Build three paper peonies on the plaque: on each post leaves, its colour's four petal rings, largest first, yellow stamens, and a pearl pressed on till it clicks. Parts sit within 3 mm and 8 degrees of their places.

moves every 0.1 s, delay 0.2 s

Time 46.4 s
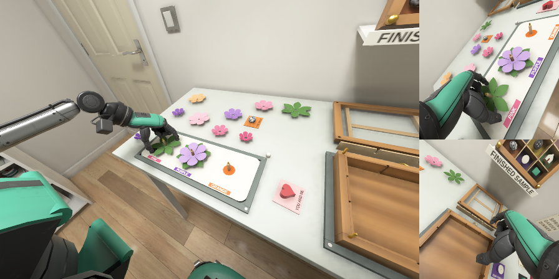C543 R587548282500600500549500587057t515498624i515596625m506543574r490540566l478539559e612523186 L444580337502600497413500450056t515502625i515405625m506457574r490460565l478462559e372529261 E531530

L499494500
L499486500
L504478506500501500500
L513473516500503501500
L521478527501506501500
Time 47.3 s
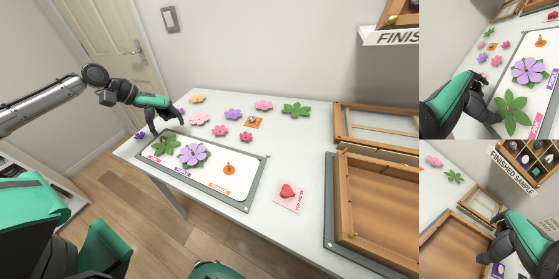C543 R587548282500600500549500587057t515498624i515596625m506543574r490540566l478539559e612523186 L454569350501600498409500458054t515501625i515406625m506457574r490460566l478461559e378530282 E531530

L532511541502508500500
L527510535502507501500
L519508526502506501500e523502525
L512504516
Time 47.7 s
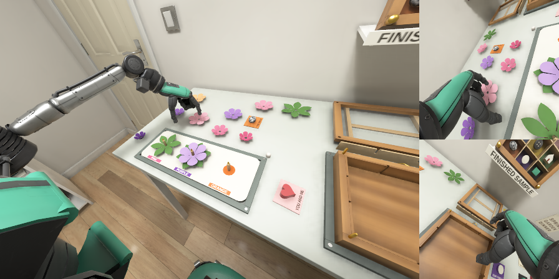C543 R587548282500600500549500587057t515498624i515596625m506543574r490540566l478539559e612523185 L467573368501600498405500470054t515501625i515406625m506457574r490460566l478461559e391533301 E531530

L506501508501501499500
hold
L500500501
hold
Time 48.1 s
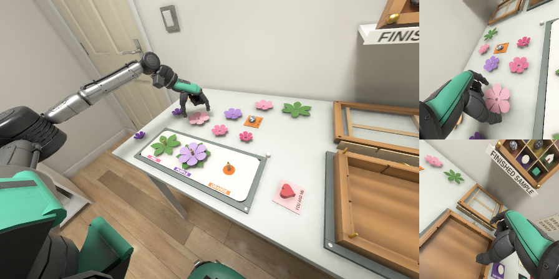C543 R587547281500600500549500587057t515498624i515596625m506543574r490540566l478539559e612522186 L471575374500600499403500474054t515501625i515406625m506457574r490460566l478461559e395533305 E531530

hold
hold
hold
L500508500501501500500
L500516501501501499500
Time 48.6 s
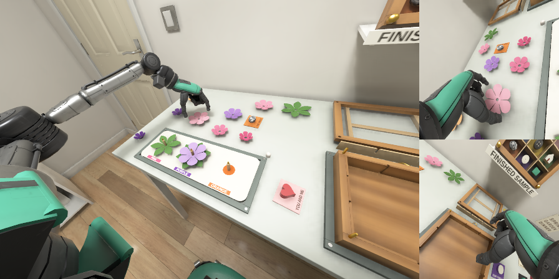C543 R587548281500600500549500587057t515498624i515596625m506543574r490540566l478539559e612522186 L471575374501600500404501474054t515501625i515406625m506457574r490460566l478461559e395533305 E531530

L500518501
L500514500
L500508499
hold
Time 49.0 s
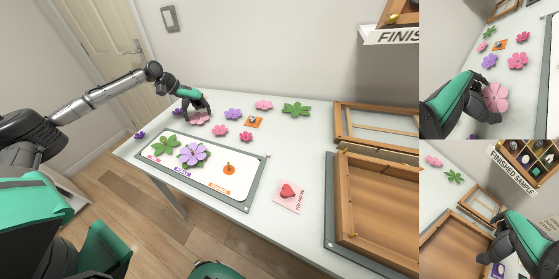C543 R587548281500600500549500587057t515498624i515596625m506543574r490540566l478539559e612522185 L472582374501600501403502475054t515501625i515406625m506457574r490460566l478461559e395534305 E531530

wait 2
Lt500496500i500505500
L500499501t500490500i500511500
Lt500490500i500512500
Lt500490500i500510500
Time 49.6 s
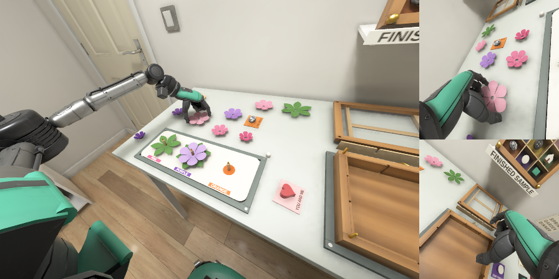C543 R587548281500600500549500587057t515498624i515596625m506543574r490540566l478539559e612522186 L471582374501600501403502475048t515497625i515411626m506457574r490460566l478461559e395535305 E531530

Lt500499500i500502500
Lm500500498r500499498l501500498
L498495498500499500500m500500497
L495486494500496500500t500497500i500503500r500500498l500500498
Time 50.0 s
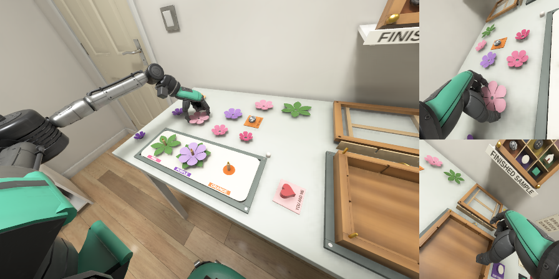C543 R587548281500600500549500587057t515498624i515596625m506543574r490540566l478539559e612522186 L471582374501600501403502475045t515495625i515414625m506457574r490460565l479461559e395535305 E531530

L489479489500492500500m500500498r500500498
L481480483500487500500
L477483479499483501500
L476485479499482501500
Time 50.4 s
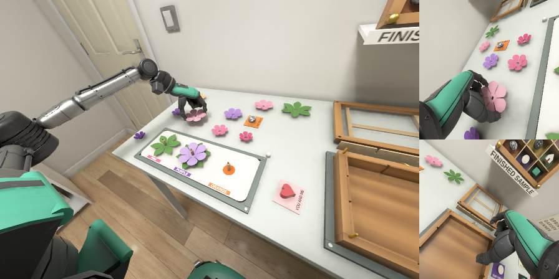C543 R587548281500600500549500587057t515498624i515596625m506543574r490540566l478539559e612522185 L467575370501600501407502464044t515494625i515414625m506457571r491460563l478461557e389533299 E531530

L477486479499482500500
L477488479499482500500
L477489479499482500500
L477490479500483501500
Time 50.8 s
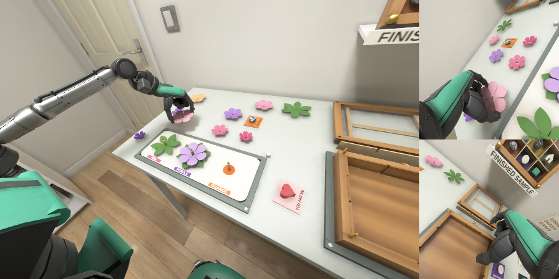C543 R587548281500600500549500587057t515498624i515596625m506543574r490540566l478539559e612522186 L457569361501600500420501440044t515494625i515414625m506457571r490460562l478461557e380531286 E531530

L477493479499483501500
L477494479499482500500e489500469
L479496481499484500500
L482497484500487500500
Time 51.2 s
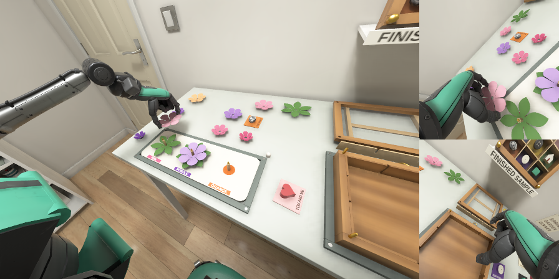C543 R587548282500600500549500587057t515498624i515596625m506543574r490540566l478539559e612522186 L447566352500600500438500421044t515494625i515414625m506457571r490460562l478461557e374530272 E531530

L487499488499491501500
R500500500 L493499494499495501500
L497499498
L500499499500499500500
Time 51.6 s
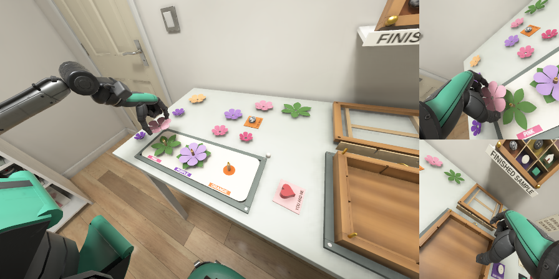C543 R587548282500600500549500587057t515498624i515596625m506543574r490540566l478539559e613523186 L442566347500600500450500413044t515494625i515414625m506457571r490460562l478461557e373530264 E531530

hold
Li501504500m500500499l501499499
hold
hold
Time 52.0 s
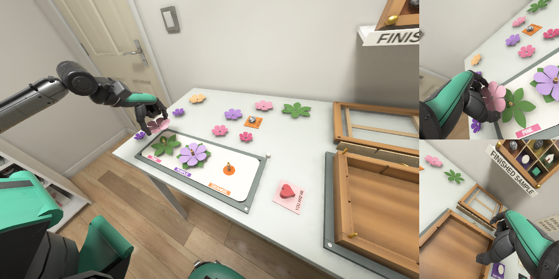C543 R587548282500600500549500587057t515498624i515596625m506543574r490540566l478539559e613523186 L441565347500600500451500413043t515494625i515415625m506457570r490460562l479461557e372530264 E531530

hold
hold
L503502491
L506505481
L507507479t500496500
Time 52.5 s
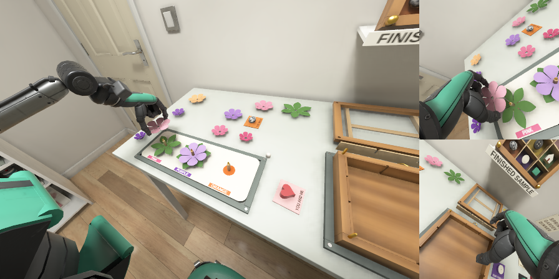C543 R587548282500600500549500587057t515498624i515596625m506543574r490540566l478539559e612523185 L442565346500600500451500413043t515494624i515415625m506457570r491460562l479460556e372529263 E531530

L506508483
L504509489500500500500
L502509495
L500510498
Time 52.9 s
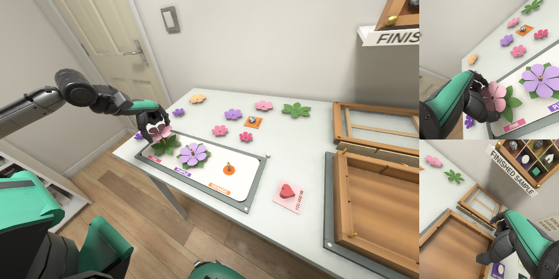C543 R587548282500600500549500587057t515498624i515596625m506543574r490540566l478539559e612523186 L444569339500600500451500413043t515494624i515415625m506457570r491460562l479460556e372529258 E531530

L500510499
L500510500
L500511500
L500511500
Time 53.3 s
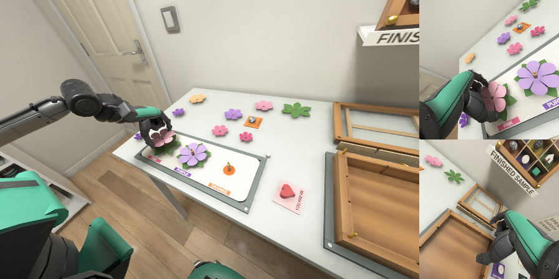C543 R587548282500600500549500587057t515498624i515596625m506543574r490540566l478539559e613523186 L445572338500600500451500413043t515494624i515415625m506457570r491460562l479460556e372529257 E531530

L500511500e500503500
L500506500
hold
hold
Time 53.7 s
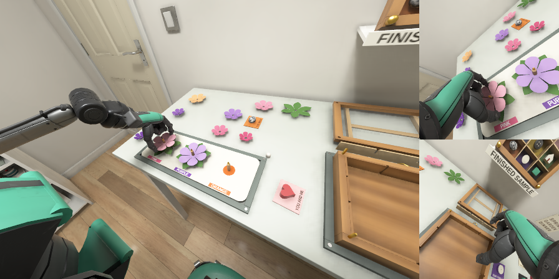C543 R587548282500600500549500587057t515498624i515596625m506543574r490540566l478539559e612523186 L445577338500600500451500413042t515493624i515415625m506457570r491460562l479460556e372529257 E531530

hold
Lt501498500i500502500
Lt500499500i500501500
Lt500501500i500499500
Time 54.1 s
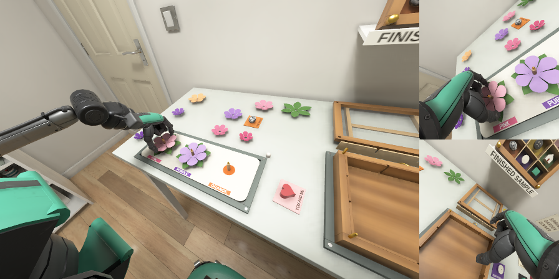C543 R587548282500600500549500587057t515498624i515596625m506543574r490540566l478539559e612523186 L445577338500600500451500413042t515493624i515415625m506457570r491460562l479460556e372529257 E531530

Lt500501500i500498500
Lt500502500i500498500
Lt500503500i500497500
Lt500506500i500493500m500500501r500500501l500500501
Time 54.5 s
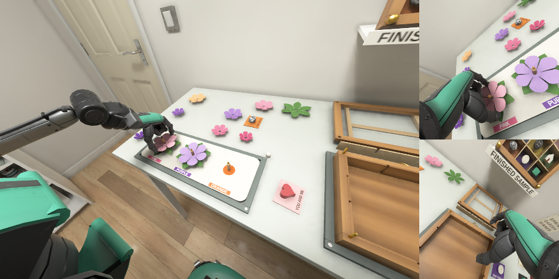C543 R587548282500600500549500587057t515498624i515596625m506543574r490540566l478539559e612522186 L445577338500600500451500413045t515495624i515413625m506457570r491460562l479460556e372529257 E531530

Lt500508500i500491500m500500503r500500502l500500502
Lt500505500
Li500497500m500500503r500500502
L500498500r500500502l500501501
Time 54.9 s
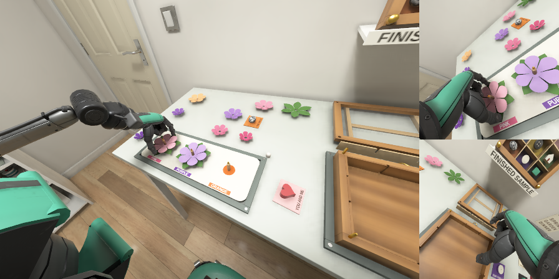C543 R587548282500600500549500587057t515498624i515596625m506543574r490540566l478539559e612522186 L445577338500600500451500413057t515502624i515404625m506457572r491460564l479460558e372529257 E531530

L500491500
L502483501500501500500m500500501l500501501
L512479507500505500500
L524479514500511500500
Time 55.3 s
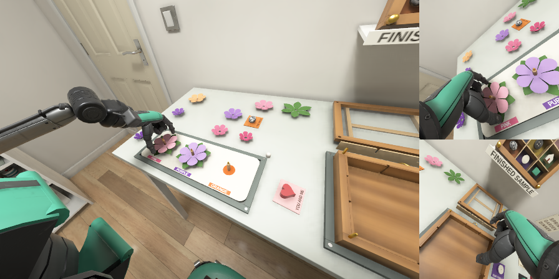C543 R587548282500600500549500587057t515498624i515596625m506543574r490540566l478539559e613522186 L445574338500600500451500413057t515502624i515404625m506457574r491460566l479461559e372529257 E531530

L533487520500515500500
L538496523500517500500
L541502523500518500500
L541503523500518500500
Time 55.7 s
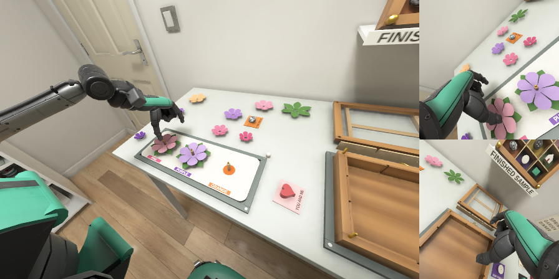C543 R587548282500600500549500587057t515498624i515596625m506543574r490540566l478539559e612522186 L456568344500600500437500422057t515502624i515404625m506457574r491460566l479461559e374529270 E531530

L541503523501517499500
L541503523501517499500
L540504523501518500500
L540504524500518500500e535504538
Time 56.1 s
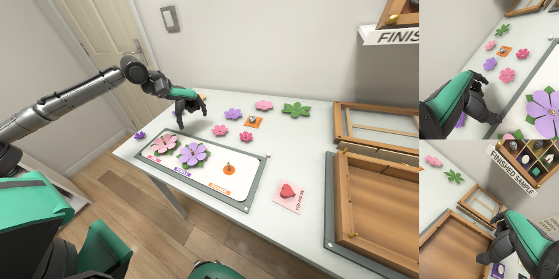C543 R587548281500600500549500587057t515498624i515596625m506543574r490540566l478539559e612522186 L475570356500600500417500444057t515502624i515404625m506457574r491460566l479461559e386532295 E531530

L541504524500518499500e539502536
L541504523501518499500
L540506523501517500500
L538507522501516500500
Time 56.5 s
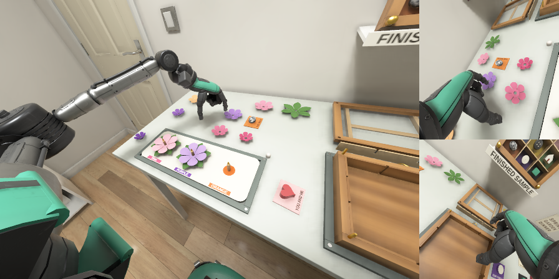C543 R587548282500600500549500587057t515498624i515596625m506543574r490540566l478539559e613523186 L493572366500600499405500469057t515502624i515404625m506457574r491460566l479461559e403534311 E531530

L530506517501513499500
L520504512501509499500
L510502507501505500500
L505501503500502500500
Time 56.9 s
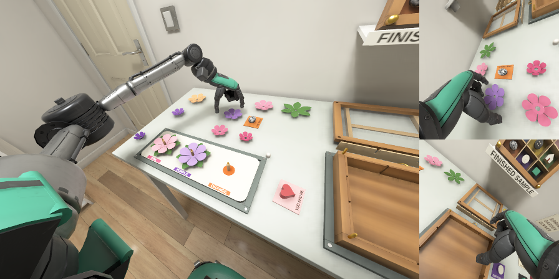C543 R587548282500600500549500587057t515498624i515596625m506543574r490540566l478539559e612522185 L505575373500600500401500486057t515502624i515404625m506457574r491460566l479461559e416536318 E531530

hold
hold
hold
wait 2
L500508500500501500500t500495500i500505500
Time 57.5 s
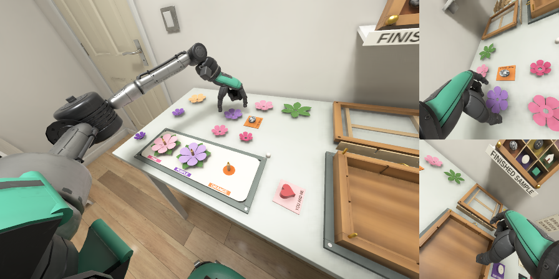C543 R587548282500600500549500587057t515498624i515596625m506543574r490540566l478539559e612523186 L507575374500600500401500490057t515502624i515404625m506457574r491460566l479461559e421536320 E531530

L500516500
L500518500i500505500
L500514500501500500500
L500508499t500497500i500504500m500500498r499500498l500500499
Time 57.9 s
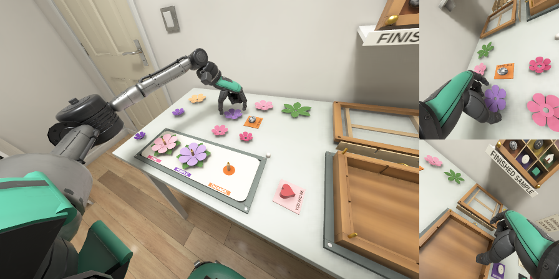C543 R587548282500600500549500587057t515498624i515596625m506543574r490540566l478539559e612523185 L507581374500600500400500490050t515498625i515409625m506457574r491460566l479461559e421538320 E531530

Lt500499500i500502500m500499500r499500500l500500501
Lt500497500i500504500m500500499r500500499l500500499
Lt500499500i500499500m500500501r500500501l500500501
Lt500498500i500503500
L500499501t500493500i500507500
Lt500489500i500512500
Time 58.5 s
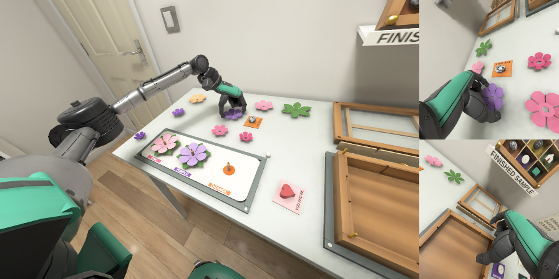C543 R587548282500600500549500587057t515498624i515596625m506543574r490540566l478539559e612523185 L507583374500600500400500490045t515495624i515412625m506457574r490460565l478461559e420539320 E531530

Lt500489500i500510500
Lt500501500i500501500
Lt501500500i500502500m500500499r500500499l501500499
L499498499m500500498r500500498l501499498
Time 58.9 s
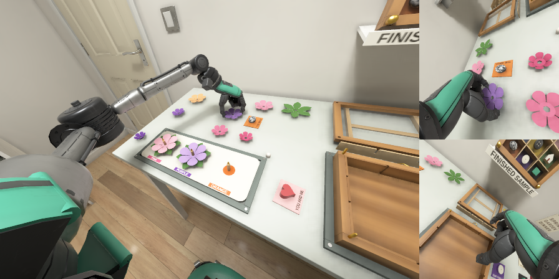C543 R587548282500600500549500587057t515498624i515596625m506543574r490540566l478539559e612523186 L507583375500600500400500490036t515489625i515419626m506457574r490460566l478461560e421539320 E531530

L497490495500502500500t500497500m500500497r500500497
L494482490500504500500l500500498e491491497
L486479478500508500500m500500498
L479480467500511500500i500503500l500500499
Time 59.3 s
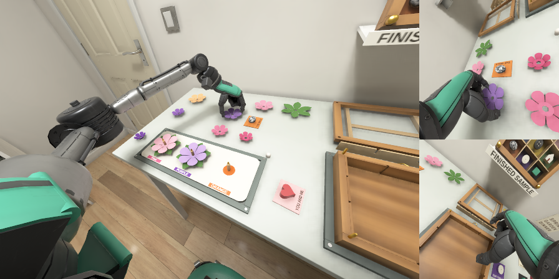C543 R587548282500600500549500587057t515498624i515596625m506543574r490540566l478539559e612523185 L507580373500600501400500492037t515490625i515420626m506456572r490460564l479460558e419537319 E531530

L475481461500513500500t500497500
L474483459499514500500
L474485459499515500500
L474487459499516500500
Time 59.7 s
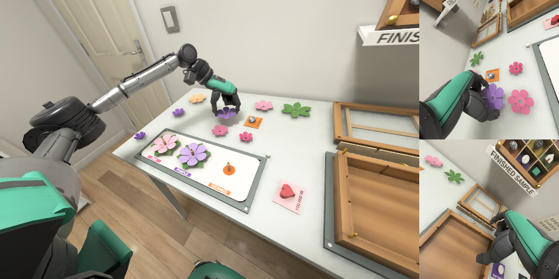C543 R587548282500600500549500587057t515498624i515596625m506543574r490540566l478539559e613523186 L498572360500600501400500508037t515490625i515420626m506456570r490460563l479460557e407535313 E531530

L473490458499516501500
L473493457499515501500
L474495458499515500500
L475497461499514500500
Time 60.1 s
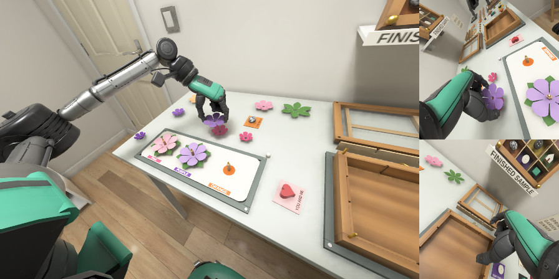C543 R587548282500600500549500587057t515498624i515596625m506543574r490540566l478539559e612523185 L489567344500600501404500528036t515490625i515420626m506456570r490460563l479460557e398534308 E531530

L481498470499511500500
L487500479499508501500
L493500488
L497500495499502500500
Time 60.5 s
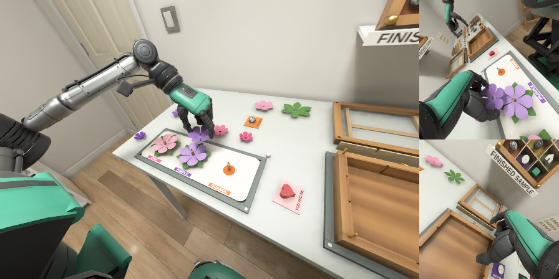C543 R587548282500600500549500587057t515498624i515596625m506543574r490540566l478539559e613523186 L478565327501600501412500547036t515490625i515420626m506456570r490460563l479460557e389532298 E531530

L498500498
Lt499496500
hold
hold
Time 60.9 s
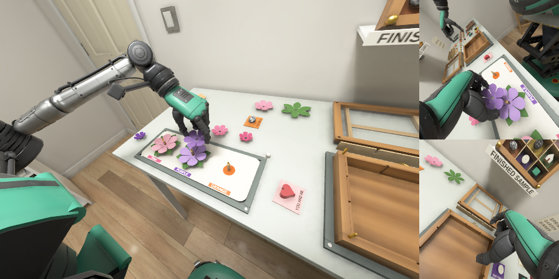C543 R587548282500600500549500587057t515498624i515596625m506543574r490540566l478539559e612523185 L477565325500600500413500549036t515490625i515420626m506456570r490460563l479460557e388532297 E531530

hold
hold
hold
L494502497500500501500
L489504495500499501500
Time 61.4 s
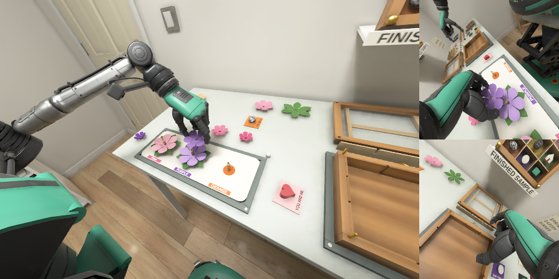C543 R587548282500600500549500587057t515498624i515596625m506543574r490540566l478539559e612523186 L477565325500600500413500549036t514489625i515420626m506456570r490460563l479460557e388532297 E531530

L487506494
L489507495
L493508498499499501500
L497509499
